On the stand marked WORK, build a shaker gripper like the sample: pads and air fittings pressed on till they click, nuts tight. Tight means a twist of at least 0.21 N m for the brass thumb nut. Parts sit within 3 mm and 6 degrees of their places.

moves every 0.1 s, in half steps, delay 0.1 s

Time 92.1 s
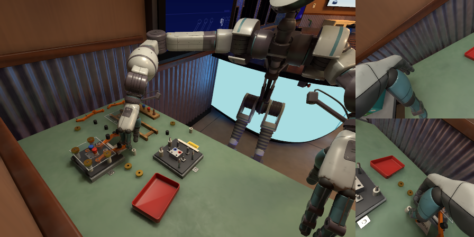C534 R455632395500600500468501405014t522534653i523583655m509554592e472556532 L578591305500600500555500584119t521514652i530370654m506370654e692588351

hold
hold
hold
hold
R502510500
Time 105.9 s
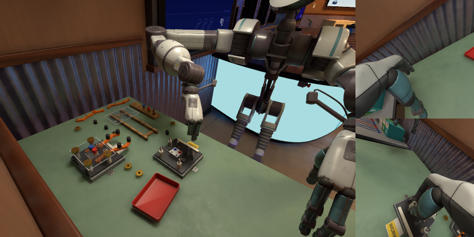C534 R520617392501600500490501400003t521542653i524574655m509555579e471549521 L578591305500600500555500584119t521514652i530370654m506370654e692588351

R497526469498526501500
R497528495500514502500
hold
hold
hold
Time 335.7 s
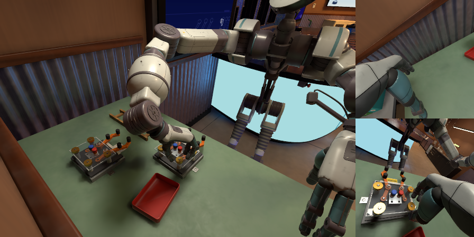C534 R506625371505600503594494533040t521528653i534588654m509588654e488541461 L578591305500600500555500584119t521514652i530370654m506370654e692589351

R498504501
R500504500
R500502500
hold
hold
hold
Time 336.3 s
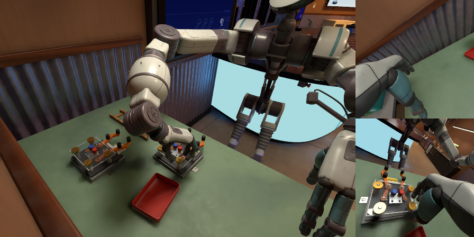C534 R506626371505600503594494532040t521528653i534588654m509588654e488542461 L578591305500600500555500584119t521514652i530370654m506370654e692589351

R500506500498500501500t500503500i500497500m500497500
R502514500497500503500t500505500i500496500m500495500
R502516500499500504500i500496500
R502512500t500504500i500496500m500495500
R500506500t500504500i500496500m500495500
R500504500i500496500m500495500
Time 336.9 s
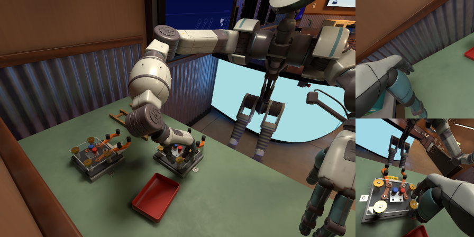C534 R506629371503600502595496532030t522533653i533583654m509583654e487542461 L578591305500600500555500584119t521514652i530370654m506370654e692589351

Rt500504500i500495500m500495500
R500502500t500504500i501500500m500495500
Rt500501500i500501500m501500500
Rt501511497i499494498m500495497
Rt502522493i498488497m499490495
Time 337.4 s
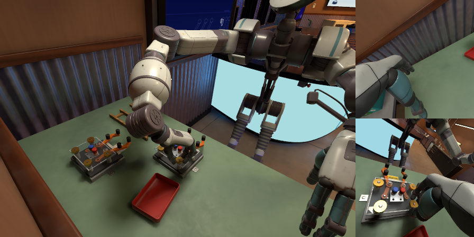C534 R506629371503600501595496532022t522536653i534580655m509578655e487543461 L578591305500600500555500584119t521514652i530370654m506370654e692589351

Rt502520494
Rt502522493i498488497m499489496
hold
R500500500500502500500
R500500500500512500500
R500500502500522500500
R500500502498530500500t503524492i498488496m500489495e478512540
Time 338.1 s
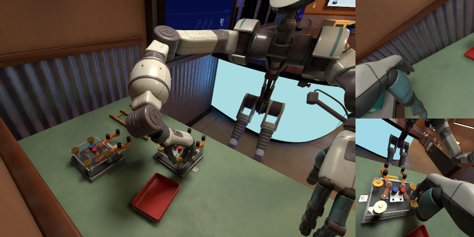C534 R506629371503600502596496527018t521538653i534578655m509576654e486543464 L578591305500600500555500584119t521514652i530370654m506370654e692589351

R500500502498534500500t504528490i498487495m499487494
R499500504500536500500t506531488i498485494m499485493
R499500504500538498500t508532487
R501500502499538498500i497486495
R501498504498538500500
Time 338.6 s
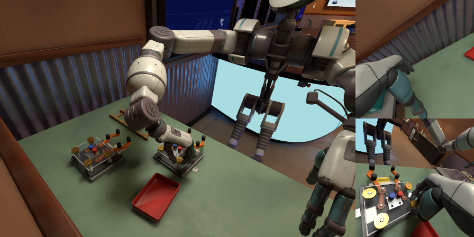C534 R505629372504600500600496495016t516540652i535576654m508576654e480544475 L578591305500600500555500584119t521514652i530370654m506370654e692589351

R503498505498534500500e484488539
R503498503500526498500t512531488
R501498502500516498500
Rt516531488i497486495m500484493
hold
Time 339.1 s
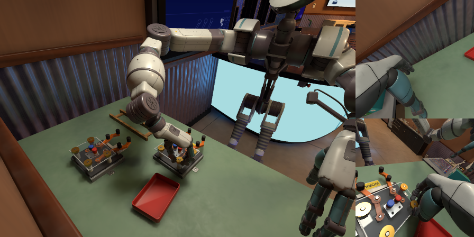C534 R505629372504600499596496473015t513540651i535576654m508576654e478543481 L578591305500600500555500584119t521514652i530370654m506370654e692589351

R501498502500502500500t518532488
hold
hold
R503500503502514500500t519532487m498484492
R503500505502526500500
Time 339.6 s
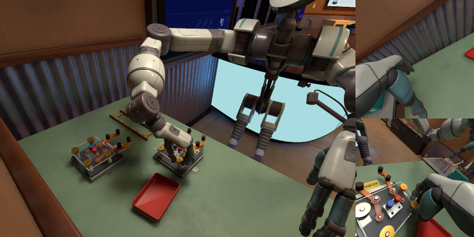C534 R506629372504600498596496472016t514540652i535576654m509576654e478543482 L578591305500600500555500584119t521514652i530370654m506370654e692589351

R503498507500534498500t521532487i496485494e489484538
R503498507500540498500
R504498509502544499500t512530489i497485495m500488495
R505498512502544499500
R505498512500538498500e494472535
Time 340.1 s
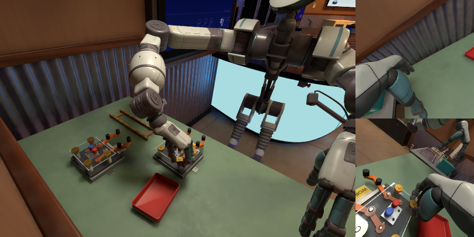C534 R505629371503600497581496442010t510543650i535577654m508571652e475539491 L578591305500600501555500584119t521514652i530370654m506370654e692589351

R506498510500532500500e496472524
R506500510500518500500t516527490i496486495m500488494e498480516
Re498496508
Rt518526491m499487494
R506500510502502500500
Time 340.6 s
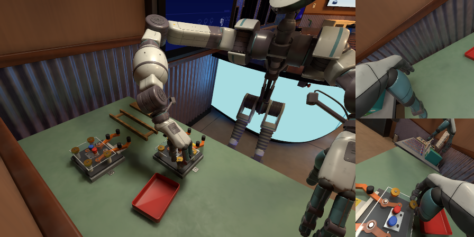C534 R505629371504600496570495428010t508544650i535576654m509572652e475536494 L578591305500600500555500584119t521514652i530370654m506370654e692589351

R506498510
Rt519526490
hold
R506500510500510500500e497500514
R507500512500522500500e495498521
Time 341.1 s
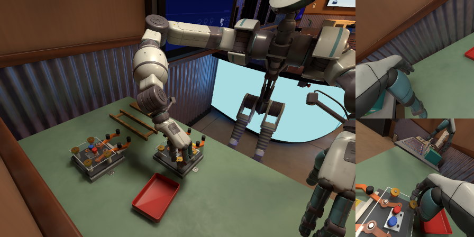C534 R505629371503600496568495427010t509544650i535576654m508572652e475535494 L578591305500600500555500584119t521514652i530370654m506370654e692589351

R509498514502532500500t520526490i496485494e498476524
R509500514502536500500t516526491i497486495m500489495e501464521
R511500515502538500500e501466521
R513502515502538500500t516527491i497481494m500487495e500476516
R513502513502534500500e502474509
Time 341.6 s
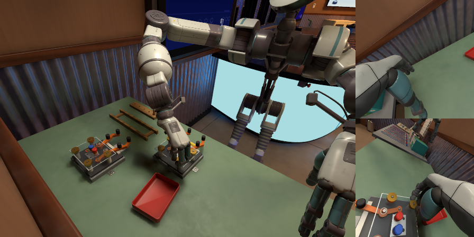C534 R505628372502600495540495408000t509557646i535576654m509573653e475529499 L577591305500600500555500584119t521514652i530370654m506370654e692588351

R511506513502528500500t515515495e503476505
hold
R509506513500504498500
hold
R509506513502500499500
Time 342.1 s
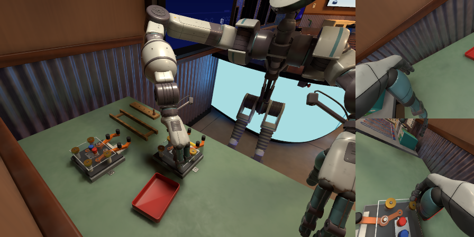C534 R506628371501600494527494404000t508558646i535574654m509573654e475526499 L578591305500600501555499584119t521514652i530370654m506370654e692589351

hold
hold
Rt514514495i496485494e496512507
Rt511504499i497492496m499492495
Rt507486505i499504500m499505499e496516509
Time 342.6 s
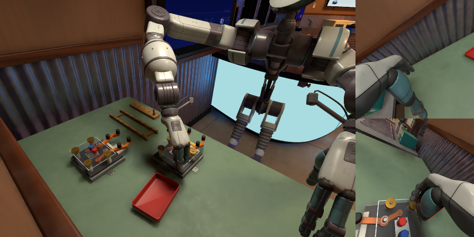C534 R506628371501600494527494404000t508558646i535574654m509573654e475527500 L578591305500600501555499584119t521514652i530370654m506370654e692589351

Rt504472507i499513501m500514501e493524513
R507504512t511468508i499514501m500516501 Le500502498
R505508512t509470506e494526509
R501494502t513472505m500504500e494524515
R497482505t508494501i500501500e495514519
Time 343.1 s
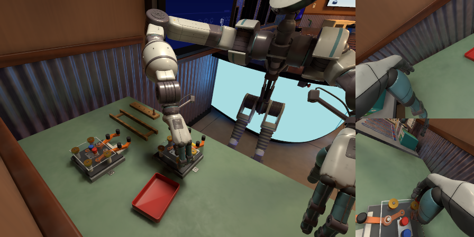C534 R507628374502600496527496404046t518523653i534589655m509590654e474532503 L578591306500600500555500584119t521514652i530370654m506370654e692589351

R487458522500498500500t504503500m500499500
R481466555502496500500t501507500i500499500
R469476585500496500500
R461490604500496500500e493514616
R458506609500494500500e499520617
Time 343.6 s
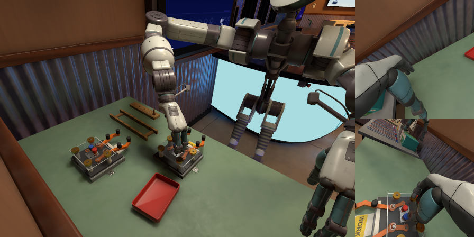C534 R502620386501600495529495405041t522527654i534588655m509589654e472532516 L578591305500600500555500584119t521514652i530370654m506370654e692588351

R463514596500494498500
R477520560
R491532529
R499520506502498500500
hold
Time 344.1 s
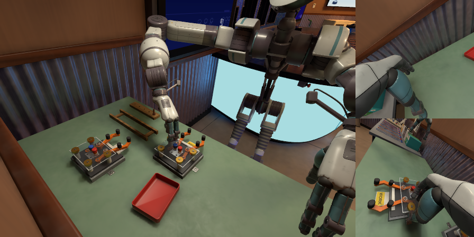C534 R495625404502600495533495406040t522527654i534588655m509589654e472539538 L578591305500600500555500584119t521514652i530370654m506370654e692588351

hold
hold
hold
hold
R498506500t499502500i500498500m500498500
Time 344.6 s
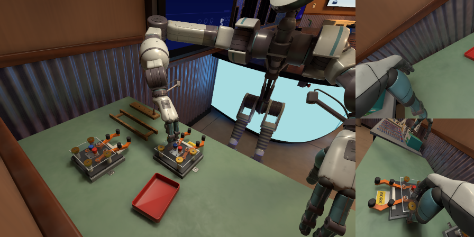C534 R495625404502600496533495406040t522527654i534588655m509589654e472539537 L578591306500600500555500584119t521514652i530370654m506370654e692588351

R498512501t499505500i500495500m500495500
R498514501t500505500i500495500
R498512501t500506500i500495500m500495500
R500508500t500505500i500495500m500495500
R500506500t500505500i500495500m500495500
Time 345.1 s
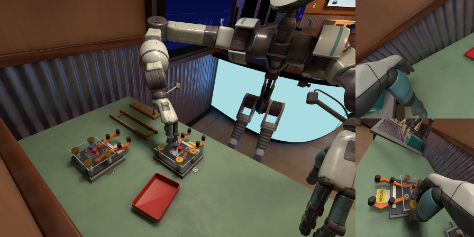C534 R495628404502600496533495406028t522534654i534582655m509583654e472539537 L578591305500600500555500584119t521514652i530370654m506370654e692588351

R500504500t500505500i500494500m500495500
Rt500501500i500499500m500495500
Rm500495500
Rt500503499i499497499m500499500
Rt501516495i498490497m500495497
Rt503529490i498484495m499489494
Rt504537485i497479493m499484492
hold
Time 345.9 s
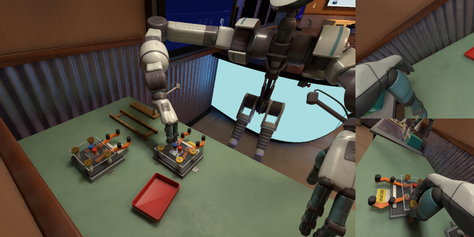C534 R495629404502600496533495406017t522539653i535578655m509576654e472540537 L578591305500600500555500584119t521514652i530370654m506370654e692588351

R500500500500504500500t504535486
R502500500500514500500
R504502501500524502500e501508513
R504502501500534502500
R506502501500542500500
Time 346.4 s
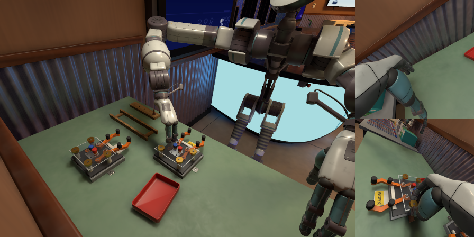C534 R495629405501600495516495401016t519540653i535577655m509576654e472541539 L578591305500600500555500584119t521514652i530370654m506370654e692588351

R506500499500544500500
R506500499500542500500
R504500499500538502500t512534487m499484493
R504500499500532502500
R502500499500520502500t515534487i496483494
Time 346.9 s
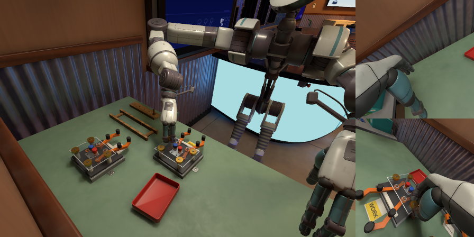C534 R496629405499600495481495402015t514540652i535575654m508576654e472543540 L578591305500600500555500584119t521514652i530370654m506370654e692588351

hold
Rt516535487
hold
R502500499500502500500t517535486i496483493
R502500499500510500500e500496492
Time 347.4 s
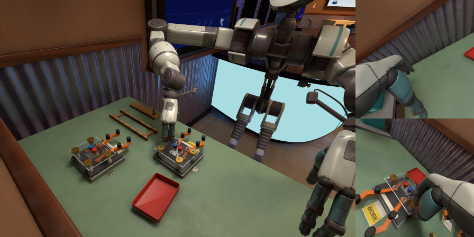C534 R496629405499600495477495403015t515540652i535575655m508576654e472543540 L578591305500600500555500584119t521514652i530370654m506370654e692588351

R503500497500516500500
R505500497500522500500
R505502497500526500500t516535486i495482493
R505500497500524500500
R505500497500520500500
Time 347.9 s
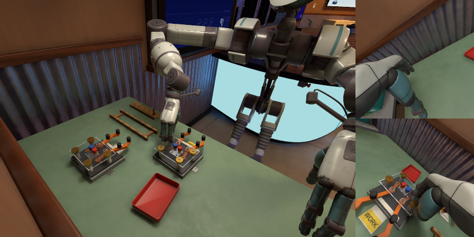C534 R496629405498600495461495408016t517540652i535576655m508575654e472543538 L578591306500600500555500584119t521514652i530370654m506370654e692588351

R505502497500512500500
Rt516536486i496480493
R505500497500502500500
hold
hold
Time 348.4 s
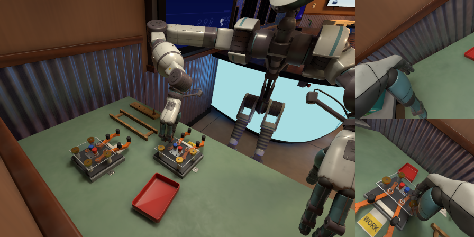C534 R496629405498600495455495411016t518540653i534577655m508575654e472544536 L578591306500600500555500584119t521514652i530370654m506370654e692588351

hold
R505502495500508500500
R507502496500518500500t516535485i496479492
R508502494500524500500e497496470
R508502494500526500500
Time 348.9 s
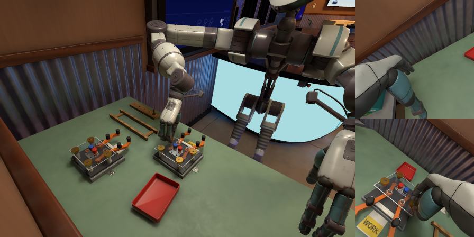C534 R496629405498600495448495415016t519540653i534577655m508575654e472544535 L578591306500600500555500584119t521514652i530370654m506370654e692588351

R508502494502524500500
R508502494502520500500
R508502494500512502500
hold
R505502495500502500500t518536485
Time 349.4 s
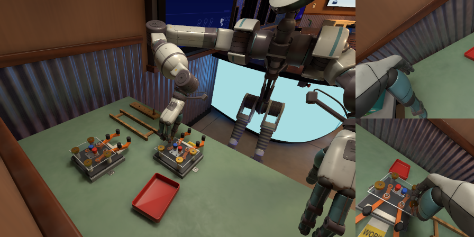C534 R496629405497600496435495424016t519539653i535577655m508575654e471544530 L578591306500600500555500584119t521514652i530370654m506370654e692588351

hold
R506502493500502500500
R508502494500512500500
R508502492500522500500
R508502492500528500500
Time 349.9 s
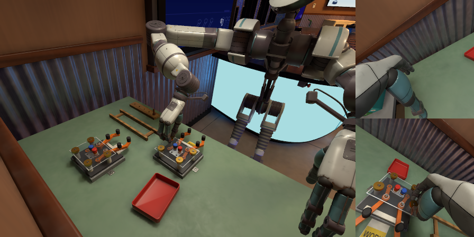C534 R496629405497600496431495428016t519539653i535577655m508575654e471544529 L578591306500600500555500584119t521514652i530370654m506370654e692588351

R508502492500532500500e499496452
R508502492500536500500
R506502491502536500500
R506502491502532500500
R504502493501526502500
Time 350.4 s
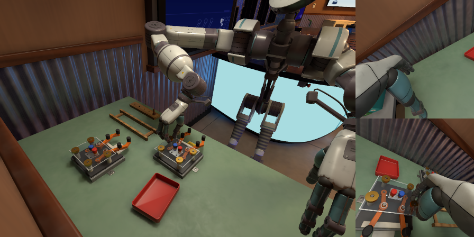C534 R497629403496600497412495453010t534545652i534573654m508577654e471544517 L578591305500600500555500584119t521514652i530370654m506370654e692589351

R504502499502516500500t499527489m500481491
R512500503t488510496i498487495m500484493
hold
hold
R511498505t492509496i498485494
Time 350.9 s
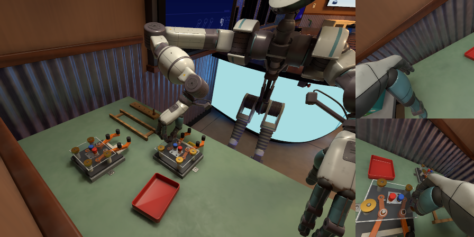C534 R496629403496600498409495460000t538564645i533572654m508574653e471545514 L577591305500600500555500584119t521514652i530370654m506370654e692589351

Rt490500501i499492497m500491496
Rt489479507i500505500m501505500
Rt488467508i500513500m501514501
R511498505t488467508i501513500m501515501
R507502506t486467506i501510500m500511500
R500488502500500500500t490484501m500504500
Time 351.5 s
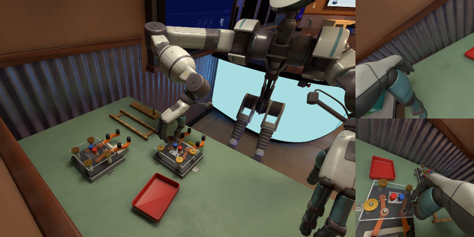C534 R497628403496600498409495460031t528535652i533585654m509588654e471545514 L578591305500600500555500584119t521514652i530370654m506370654e692589351

R500470498500496500500t495495500i500502500m500499500e501482506
R515460487500478500500t499502500e502476511
R533458473500458500500m500499500e501478513
R559476450500442500500e502486490
R580496433500432500500e501494469
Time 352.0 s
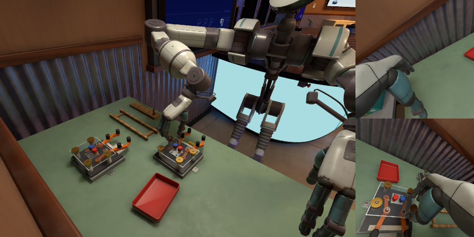C534 R502620399496600497419495441041t521527653i534588654m509588654e471540515 L578591306500600500555500584119t521514652i530370654m506370654e692588351

R581508429500430498500e502498464
R570518439499434498500e503502470
R545518457497452497500
R525528483499470498500
R509520496
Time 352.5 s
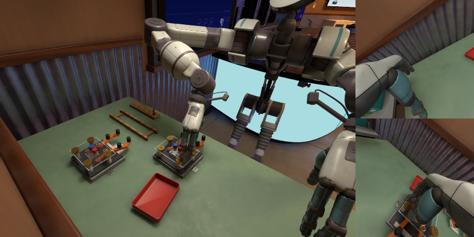C534 R519623385497600496459495409040t521527653i534588654m509589654e472539507 L578591305500600500555500584119t521514652i530370654m506370654e692588351

hold
hold
hold
R500510500499498498500t500501500i500499500m500499500
R502520500t500505500i500496500m500495500
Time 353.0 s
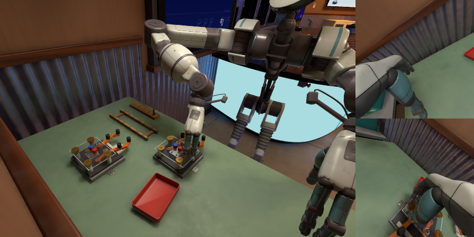C534 R520625384498600495464495407040t521527653i534588654m509589654e472541507 L578591305500600500555500584119t521514652i530370654m506370654e692589351

R500520500
R500512498t500504500i500496500m500495500
R500508498t500504500i500496500m500495500
Rt500504500i500496500m500495500
R500508500t500504500i500496500m500495500
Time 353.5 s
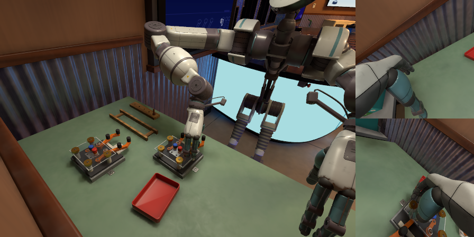C534 R520629384499600495465495406029t521532653i534582654m509581654e472543507 L578591305500600500555500584119t521514652i530370654m506370654e692589351

Rt501505500i500496500m500495500
R498508500t501505500i500496500m499500500
Rt501506500i500501500m500501500
Rt501507500
Rt501507500
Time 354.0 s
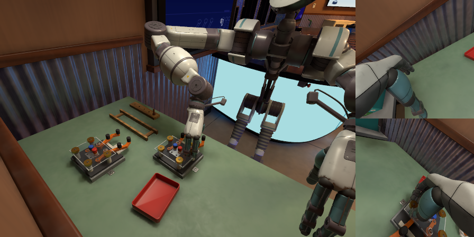C534 R520628384500600495465495406024t521535654i534579655m509579655e472543507 L578591306500600500555500584119t521514652i530370654m506370654e692589351

Rt500505499
Rt501515495i499493498m500493497
Rt503527490i498486496m499486494
Rt505537485i498482494m499482492
R499506498498512501500
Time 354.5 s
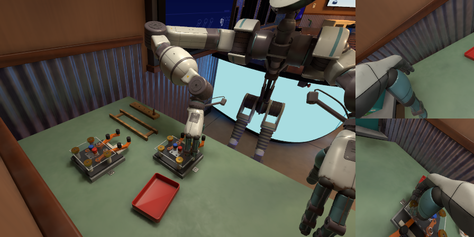C534 R520629384500600495465496406018t521539653i534578654m509577654e472543507 L578591306500600500555500584119t521514652i530370654m506370654e692589351

R501506496498526501500i497484495e504506476
R503506495500536500500m499486494
R503506495500542500500
R501506494500544502500
R501504494501544502500e511504443
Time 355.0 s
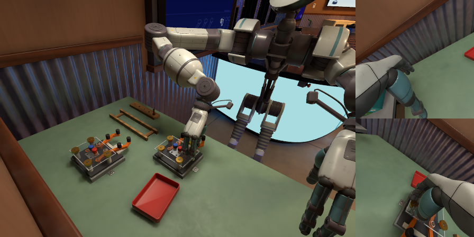C534 R521629384499600495437496422017t517540653i534577654m509577654e473545499 L578591306500600500555500584119t521514652i530370654m506370654e692588351

R501504494501540502500
R501504494501534502500
R501504494500520502500t511535486m499485493
hold
hold
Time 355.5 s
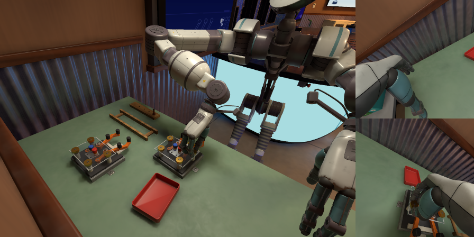C534 R521629384497600496421496439016t516540653i534577654m508577654e475546491 L578591306500600500555500584119t521514652i530370654m506370654e692588351

R499504496
R499504496500502500500
R499504494500510500500
R500504492500518502500t512535486
R500504492500522502500e510500465
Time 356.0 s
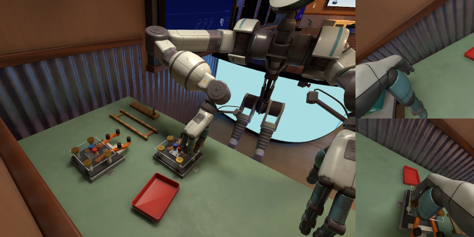C534 R521629384497600497417495444016t516540653i534577654m508577654e476547488 L578591306500600500555500584119t521514652i530370654m506370654e692588351

R500504492500526500500e510498465
R500504492500526500500
R500504492501522502500
Rt514536485i497485494
hold
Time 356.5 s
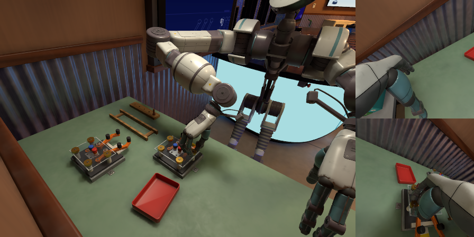C534 R521629384496600498409496460016t517540653i534577654m508577654e478547482 L578591306500600500555500584119t521514652i530370654m506370654e692589351

hold
R500504492498502500500
R500504492498504500500
R500502492500510502500
R498502491500516502500
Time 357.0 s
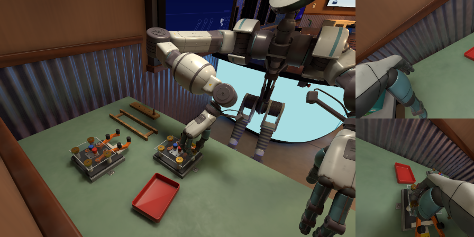C534 R521629384497600498408496461017t518540653i534577654m508577654e478547482 L578591306500600500555500584119t521514652i530370654m506370654e692589351

R498502491500522500500
R498502491500526500500t515536485i497484494
R498502489500526502500
R498502489500522502500e511502472
R498502491500514502500
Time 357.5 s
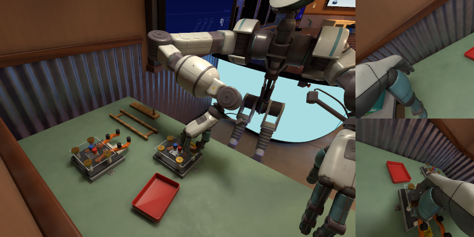C534 R521629383496600499402496481017t518540653i534577654m508577654e480549476 L578591306500600500555500584119t521514652i530370654m506370654e692589351

hold
R498502491
hold
Rt512528490i498488496m500488495
Rt504510498i499496499m500496499
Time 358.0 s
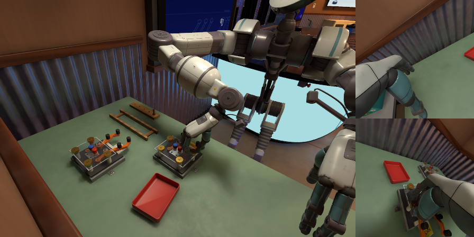C534 R521629383496600499402496483017t518540653i534577654m508577654e481549475 L578591306500600500555500584119t521514652i530370654m506370654e692589351

R498500491t499500500i500501500m500501500
Rt500499500
Ri500501500m500501500
Rt502500500i500501500
R501498496t502499500i500503500m500502500
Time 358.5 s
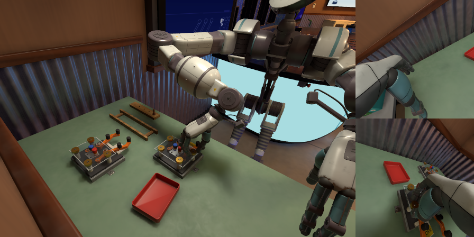C534 R521629383496600499401496484022t516536653i534578654m507579654e481549474 L578591305500600500555500584119t521514652i530370654m506370654e692589351

R501486496t504493499i500508500m501507499
R499472498498498500500t505489500i500511501m501512500
R487460501500484500500t504492500
R472456506500468500500t502497501i500504501m501503501e477464560
R440470512500452500500t500501500i500499500e465468603
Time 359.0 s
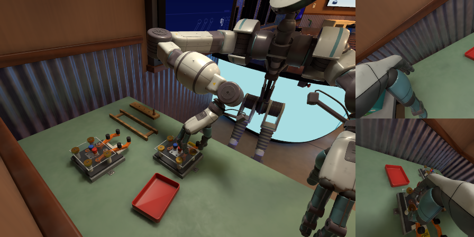C534 R518621382495600498404495472044t521526653i534590655m509591654e478544480 L578591305500600500555500584119t521514652i530370654m506370654e692589351

R409488518499440498500t500501500e461484639
R394502522499434498500m500499500e465498654
R390504521499434498500e477504649
R404510516497438497500e486508628
R425518513496444499500e494510595
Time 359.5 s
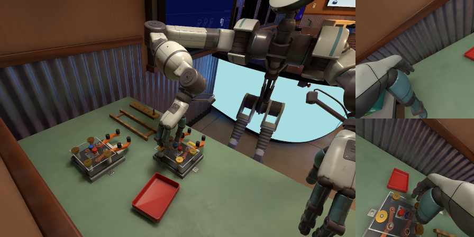C534 R493620387497600497435496424041t521527653i534588655m509589655e471542515 L577590306500600500555500584119t521514652i530370654m506370654e692588351

R455528510496460499500e498512559
R477524503496476499500
R491520502
R498510501
hold
